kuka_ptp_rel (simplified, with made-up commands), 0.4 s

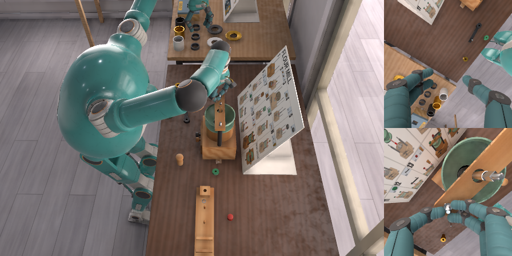R joints 136 41 -97 97 -62 76 32, 440 13 222, 1 -1 -100, -69 -72 0, 5, tips 0 -13 129, 12 13 131, -12 6 129. L joints 122 101 -66 120 -57 107 -96, 348 317 345, 1 -1 -100, -85 -52 0, 55, tips 0 37 145, 12 -36 147, -12 -36 146. Torso joints 429. Base. Camera 413 -934 1221, -6 62 -79, 100 5 -3

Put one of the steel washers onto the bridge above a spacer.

R: GRIP(14.4)
R: SET_thumb({thumb_x 0.0, thumb_y -6.6, thumb_z 0.8})
R: SET_index({index_x 0.0, index_y 8.2, index_z 1.8})
R: SET_middle({middle_x 0.0, middle_y 7.3, middle_z 0.6})
L: GRIP(55.5)
